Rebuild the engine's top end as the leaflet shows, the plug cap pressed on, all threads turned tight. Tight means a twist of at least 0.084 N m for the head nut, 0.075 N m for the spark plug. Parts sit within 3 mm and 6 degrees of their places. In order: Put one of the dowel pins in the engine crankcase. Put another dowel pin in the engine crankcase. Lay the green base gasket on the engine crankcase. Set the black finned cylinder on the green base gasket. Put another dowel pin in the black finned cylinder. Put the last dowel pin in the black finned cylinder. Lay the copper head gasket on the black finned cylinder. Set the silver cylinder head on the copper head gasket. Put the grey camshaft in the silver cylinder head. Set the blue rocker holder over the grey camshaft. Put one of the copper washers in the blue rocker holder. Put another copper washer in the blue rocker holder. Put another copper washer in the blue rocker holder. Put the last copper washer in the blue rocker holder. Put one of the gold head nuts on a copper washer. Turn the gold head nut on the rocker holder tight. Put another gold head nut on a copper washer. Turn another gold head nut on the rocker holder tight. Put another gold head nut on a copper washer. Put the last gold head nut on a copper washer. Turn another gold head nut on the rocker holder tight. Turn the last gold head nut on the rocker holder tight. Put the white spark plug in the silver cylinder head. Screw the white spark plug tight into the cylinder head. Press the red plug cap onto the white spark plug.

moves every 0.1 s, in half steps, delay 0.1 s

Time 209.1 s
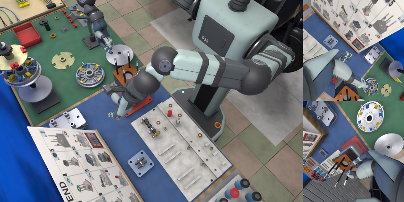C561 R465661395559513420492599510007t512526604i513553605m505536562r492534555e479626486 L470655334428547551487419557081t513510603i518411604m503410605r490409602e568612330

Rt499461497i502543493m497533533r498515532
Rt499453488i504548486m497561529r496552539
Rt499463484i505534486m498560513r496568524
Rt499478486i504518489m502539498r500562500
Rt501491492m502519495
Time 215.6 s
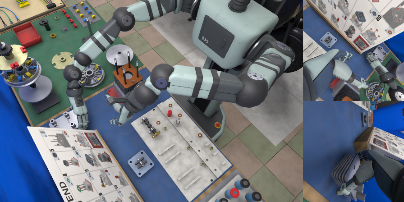C561 R428715344460586469560500420081t513481599i518597600m503598601r490598598e479650424 L470669334428547551487419557081t513510603i518411604m503410605r490409602e568619325

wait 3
R505496503
R506496506
hold
R505496503
hold
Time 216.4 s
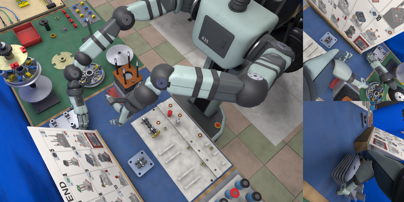C561 R428715345460586469560500420081t513481599i518597600m503598601r490598598e478649424 L470669334428547551487419557081t513510603i518411604m503410605r490409602e568619325

Rt500502501i500499501m500498501r500499501
Rt500505503i500495503m500495503r500495503
Rt500509504i500492504m500491504r500492504
Rt500510504i500490504m500490503r500490503
Rt500503501i500499500m500489502r500489502
Rt500510503i500495502m499500500r500497501
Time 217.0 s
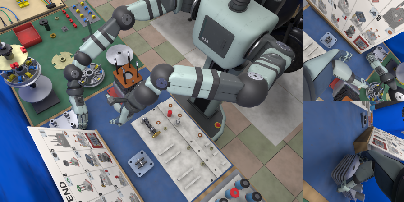C561 R428715345460586469560500420081t512486602i517592603m504588605r490588602e478649424 L470669334428547551487419557081t513510603i518411604m503410605r490409602e568619325

Rt501522504i500489503m500499500r500499501
Rt501534504i500482504m500495500r500498501
Rt502532503i500481504r500494501
Rt502530503i500481505m500492501
hold
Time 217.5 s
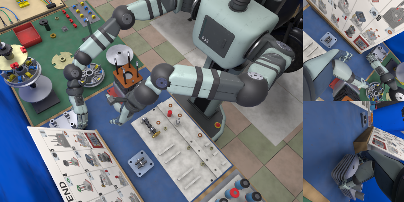C561 R428715345459586470560501420081t512492603i518589603m503587605r490587602e478649424 L470669334428547551487419557081t513510603i518411604m503410605r490409602e568619325

R508502502r500494501
R512504507m500494501
R517504510
R521504512t505532503
R524504514
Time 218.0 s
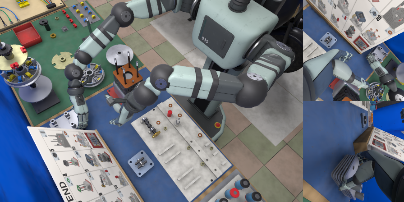C561 R429714345459586470560500420081t509490603i517591603m503587605r489586602e478646425 L470670334428547551487418556081t513510603i518411604m503410605r490409602e568619325

R529504518
R530504520t508532503i500481504
R531504521e492482521
R533504522
R537504524
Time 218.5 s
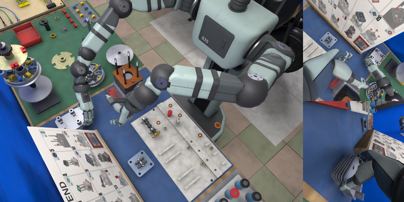C561 R434714349459586470560500420081t510490603i517590603m503587605r490587602e476639430 L470669334428547551487419557081t513510603i518411604m503410605r490409602e568619325

R539504528t509532503m499493500r500494501
R541504529
R541504529
R542504528
R541504529499502497500
